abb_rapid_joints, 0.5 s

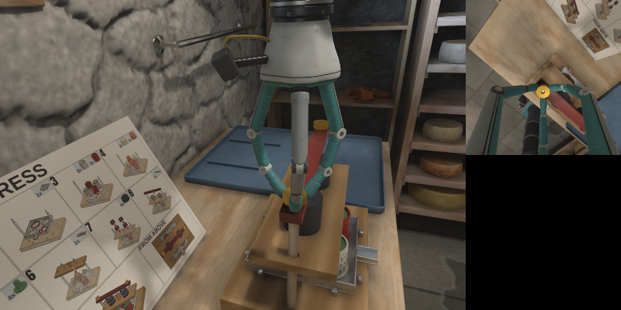R joints 119 -20 -109 76 123 -71 165, 469 290 234, 0 0 -100, 18 -98 0, 22, tips 0 -18 198, 13 11 198, -15 9 199. Torso joints 383. Base. Camera 428 622 453, 31 -85 -43, -95 -31 -6
MoveAbsJ [118.6,-19.5,-109.3,76.2,123.2,-71.3,165.1], vmax, fine, tool0;
g_MoveTo 22.4;
Set_thumb [0.0,-18.0,198.4];
Set_index [13.4,11.0,198.5];
Set_middle [-15.1,8.7,198.7];
Set_torso [382.9];
Set_base [0.0,0.0,0.0];

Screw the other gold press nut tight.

MoveAbsJ [116.5,-18.7,-107.0,76.7,120.0,-73.2,148.4], vmax, fine, tool0;
g_MoveTo 25.6;
Set_thumb [0.0,-20.4,198.9];
Set_index [14.3,11.5,198.7];
Set_middle [-16.4,9.6,198.8];
Set_base [0.1,0.0,0.0];
